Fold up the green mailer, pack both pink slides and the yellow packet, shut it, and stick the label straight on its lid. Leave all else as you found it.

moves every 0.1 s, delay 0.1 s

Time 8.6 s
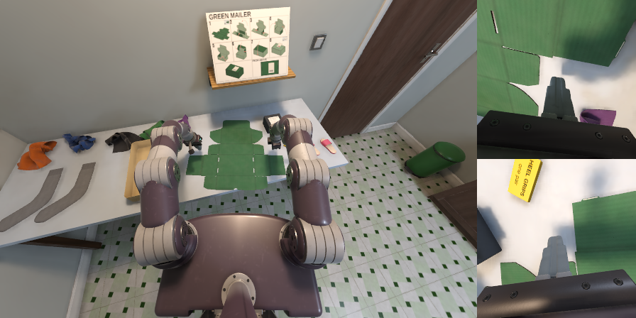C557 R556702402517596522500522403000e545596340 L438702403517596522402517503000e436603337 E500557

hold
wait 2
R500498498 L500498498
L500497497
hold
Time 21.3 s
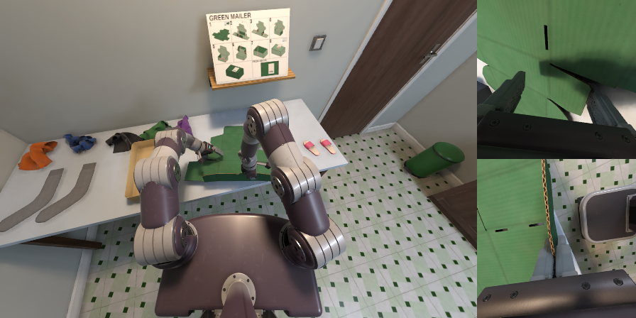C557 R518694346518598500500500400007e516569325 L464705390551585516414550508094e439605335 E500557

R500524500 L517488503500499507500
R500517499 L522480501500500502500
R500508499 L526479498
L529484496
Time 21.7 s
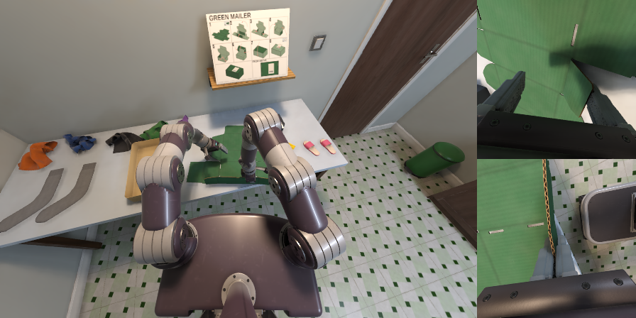C557 R518704346517599500499500400007e514579329 L471700392543589517410543506094e446599335 E500557

R500500499 L532493497
L532502499
L529511500
L525517500
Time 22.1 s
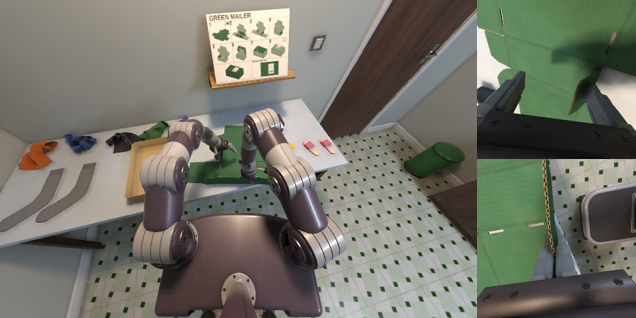C557 R518704346517599500500500400007e514580330 L485698391543589516410543506094e454596335 E500557

L517517500
L510513499
L501502497501503502500
L495491495500507504494
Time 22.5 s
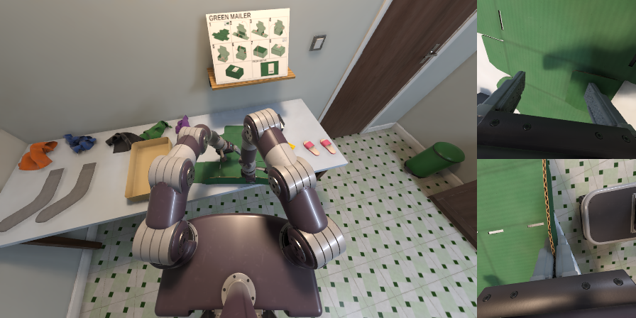C557 R518704346517598500500500400007e514580329 L491705391543589516410543507094e459602336 E500557

L489483492500511505500
L486480488501515506490
L485482484501517506500
L485484482501518505491
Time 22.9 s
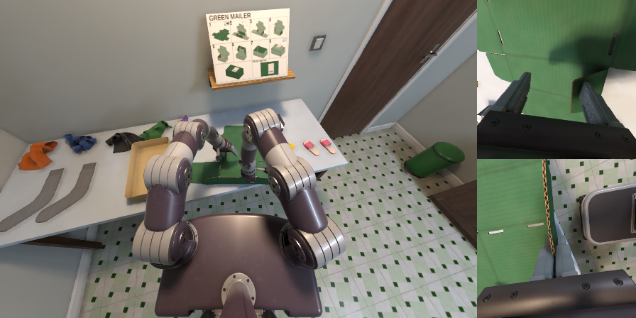C557 R518704346517598500500500400007e514580329 L486698387538592510409535524078e458596335 E500557

L485485480500518503500
L484486479500518503491
L484487479501518503500
L485487479501518503491
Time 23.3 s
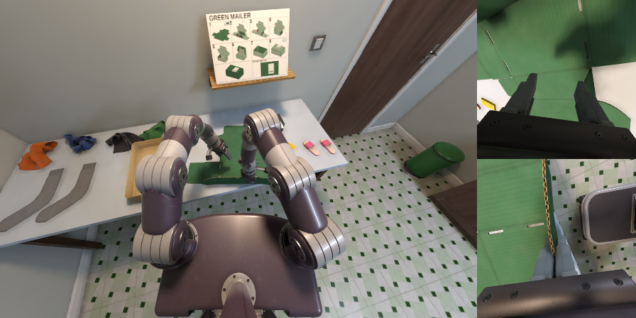C557 R518704346517598500500500400007e514580329 L479692379535594502418530548060e455587333 E500557

L485487479501518503500
L485489478501518502492
L485491478501519502500
L486493478502519502494
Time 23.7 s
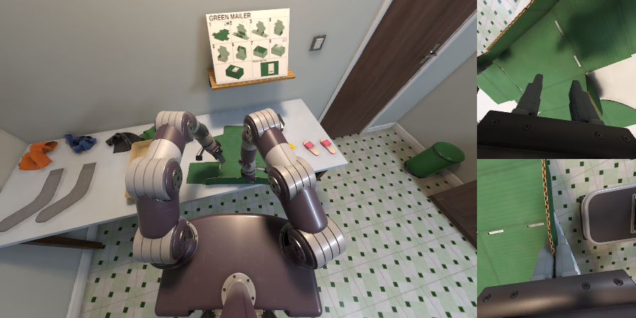C557 R518704346517598501500500400007e514580330 L473687370531595495433525570043e453580329 E500557

L486495477502518501500
L486497477502518500496
L487498477502518500500
L488499476502518500495
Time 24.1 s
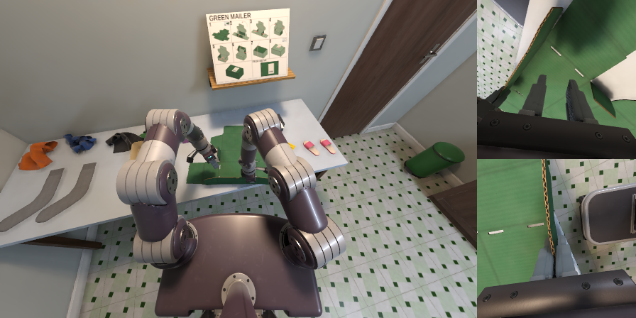C557 R518704346517598500500500400007e514580330 L467686362529595492452522585033e450575326 E500557

L488499474502518499500
L488500471502518499500
L490501463503517499500
L493502457504517499496
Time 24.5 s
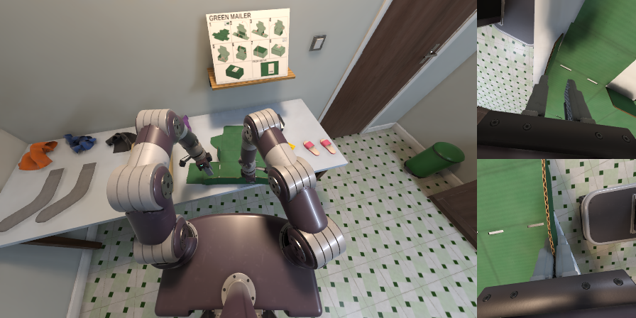C557 R518704346517598500501500400007e514580330 L461686349527596488480518596028e447572322 E500557

L496501462503514499500
L497501471502510499500
L499501484
hold
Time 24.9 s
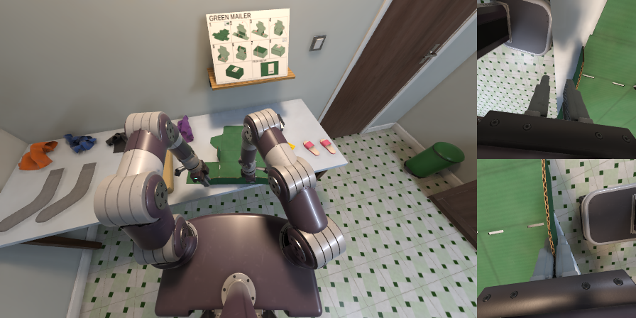C557 R518704346517598501501500400007e514580330 L459687335526596487498513599024e445569315 E500557

L501499499
hold
L501501499
L500509499
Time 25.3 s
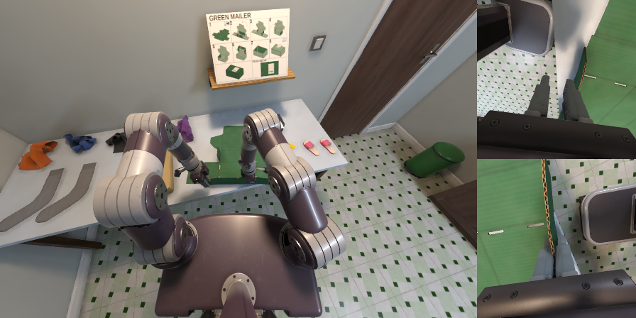C557 R518704346517598500501500400007e514580330 L459687334526596487498514599024e445568315 E500557

L500520499
L499533500500501500500
L499539502
L500526511
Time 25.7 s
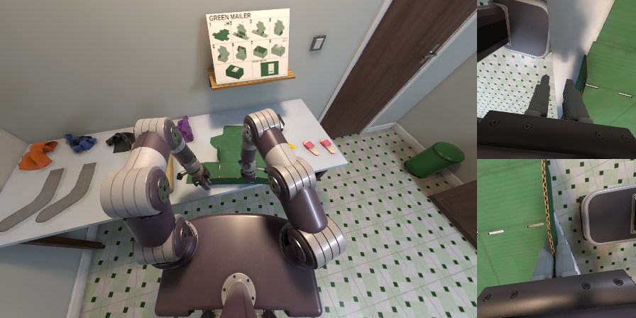C557 R518704346517598501501500400007e514580330 L458698334526595486499515599024e445576318 E500557

L502508521501500500525
L509500524503500501500
L517499522505500501539
L523499518506499500500
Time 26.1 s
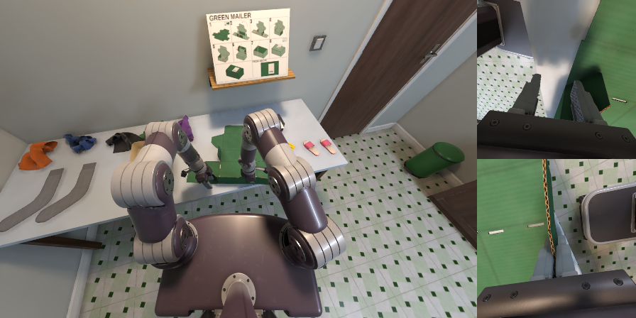C557 R518704346518598500499500400007e514580330 L461703343526596488499512599062e446584323 E500557

L526498514507499500500
L527498507507500500500
L528499500506500499500
L529499498505500497500
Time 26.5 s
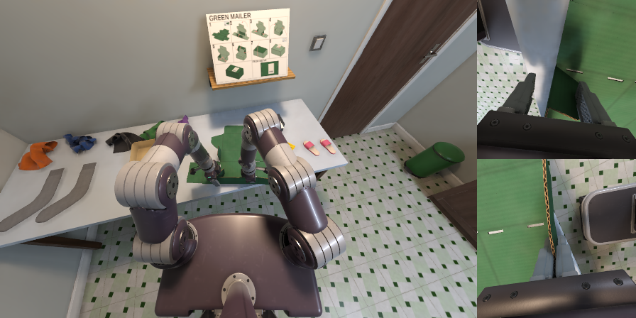C557 R518704346518598500500500400007e514580329 L472703348525597497499503600064e454584322 E500557

L529499496503501495491
L523499496501500495500
L517499497500500496500
L509500498
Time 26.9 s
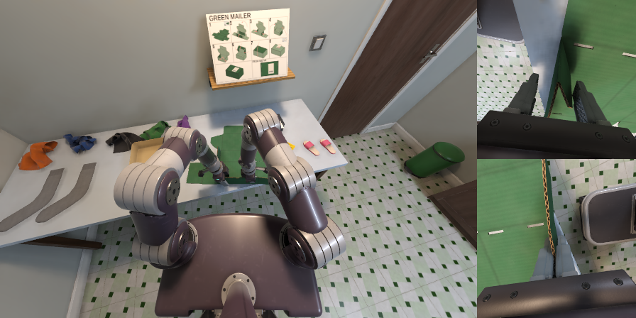C557 R518704346518598500500500400007e514580330 L482703347530595501499500600055e459585319 E500557

L503499499
L500499499500500499500
L500499499500500499462
hold
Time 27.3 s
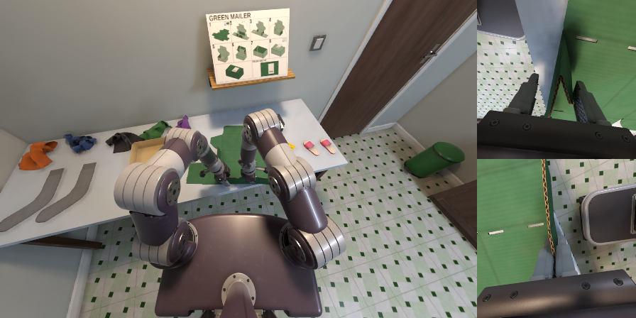C557 R518704346518598500501500400007e514580330 L484703347533595500499500600055e460585318 E500557

hold
hold
L500500499500500500497
hold
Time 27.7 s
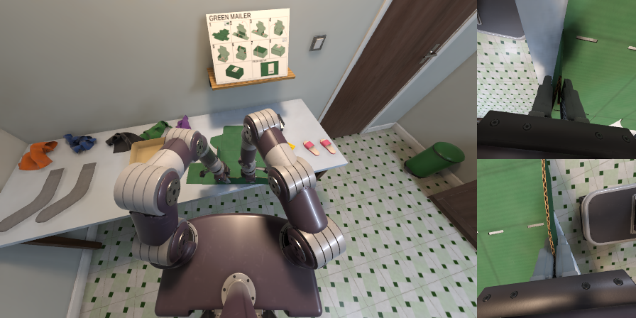C557 R518704346518598500501500400007e514580330 L484703347533594500499500600017e460586318 E500557

L501499499
L507500499500500499500
L516500499500500498500
L528499499500501497500
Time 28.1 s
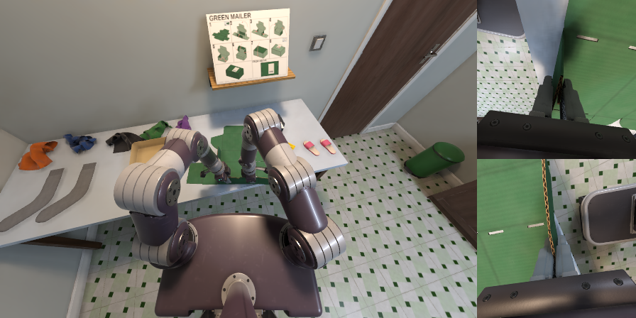C557 R518704346518598500500500400007e514580330 L486703347534594501498500600017e460586318 E500557

L535499499500501496500
L525499497
L513499495500500498491
L504500496500500499485
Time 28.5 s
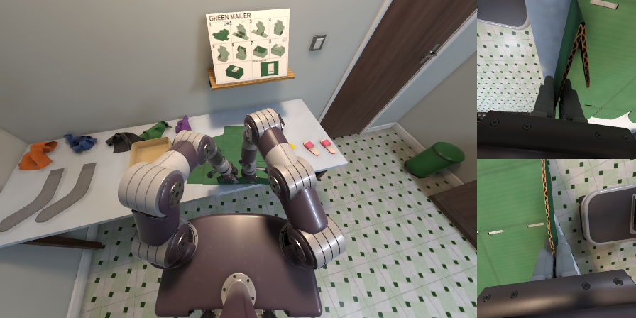C557 R518704346517598500500500400007e514580330 L496703346537593501499500600015e465587317 E500557

hold
hold
hold
hold
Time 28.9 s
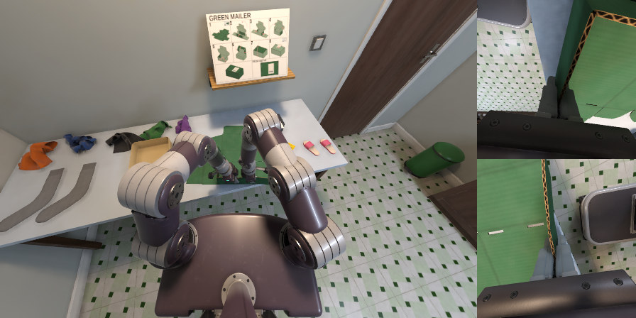C557 R518704346517598500501500400007e514580330 L496703345537593501499500600007e466587316 E500557

hold
hold
hold
R500499499500500500519
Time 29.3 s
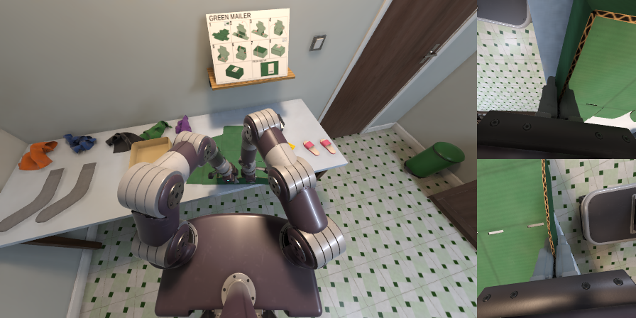C557 R518704346517598500501500400007e514580330 L496703345538593501499500600007e466587316 E500557

R500496499
R500487499498502502500
R502477498496505505500
R506470497495509507500
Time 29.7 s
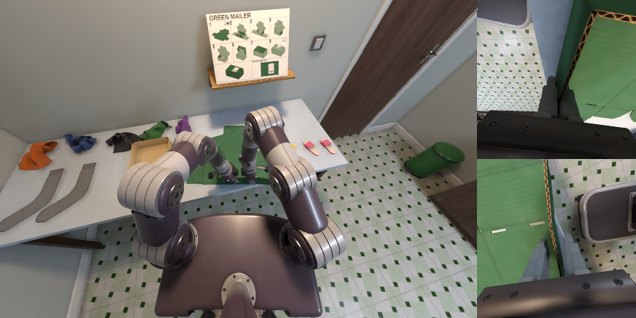C557 R518700346515599498498498400026e515578329 L496703345538593501499500600007e466587316 E500557

R509470495494513509500
R513479493495515509500
R517490491496515508491
R520495490496516508500
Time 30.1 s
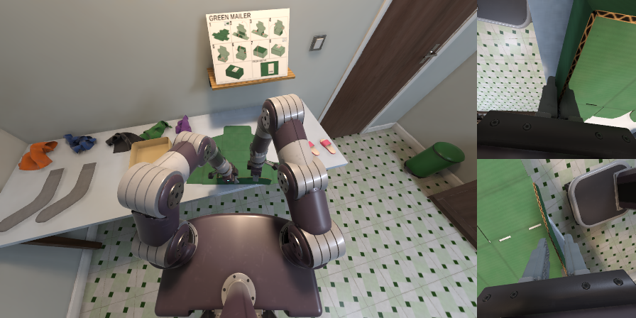C557 R522690344501599490480490403022e525567328 L496703345538593501499500600007e465587316 E500557

R520497490497517508494
R520499489497517507500
R519501490497516506496
R517505491497516505500
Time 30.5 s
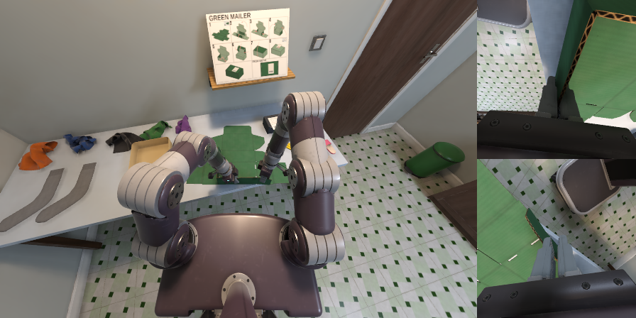C557 R531689340487598487457482411004e538565329 L496703345538593501499500600007e465587316 E500557

R513510493497517504500
R507518495496518501500 L500499499
R503524498496518499495
R501527500497517498500
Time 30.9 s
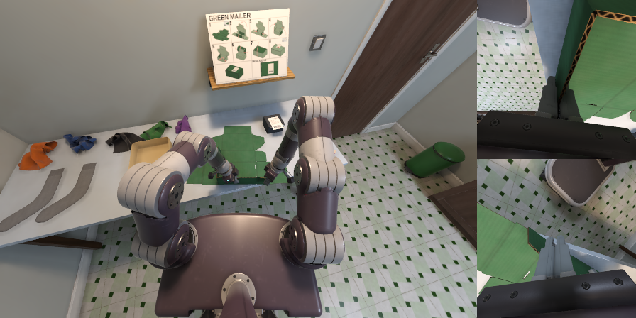C557 R535694338479597486439476424004e546570332 L496703345538593501499500600007e465587316 E500557

R500526503497517497500
R501516512497516497500
R502504523497515498500
R501499525497515498500
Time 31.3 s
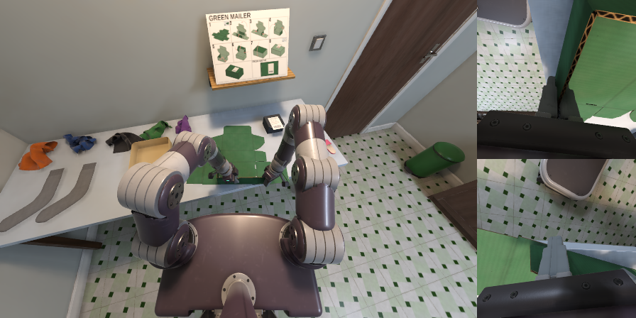C557 R536705342479597486420475446000e547580336 L496703345538593501499500600007e465587316 E500557

R498499521497516497500
R495499518497516497500
R494499517497516498500
R490499516497517498500
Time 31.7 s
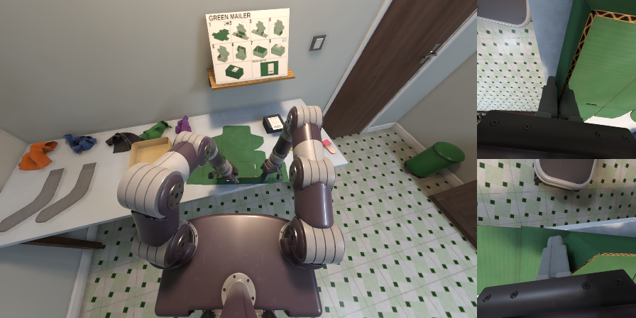C557 R535705351479597486408476468000e546582338 L496703345538593501498500600007e465587316 E500557

R486499513497517498500
R482499511497516498500
R479499508497515498500
R474499505498511498500
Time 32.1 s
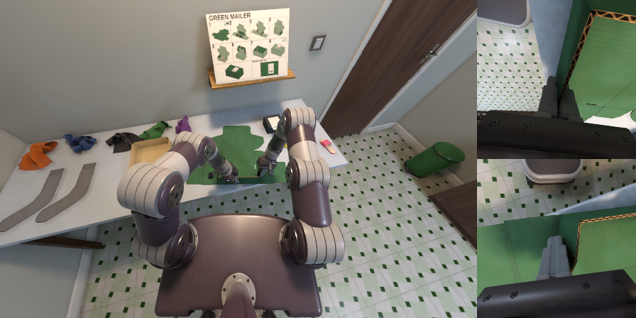C557 R530705356479597486403478490000e542584338 L496703345538593501498500600007e465587316 E500557

R471499500499507499500
R472499493
R476499486
R482499485
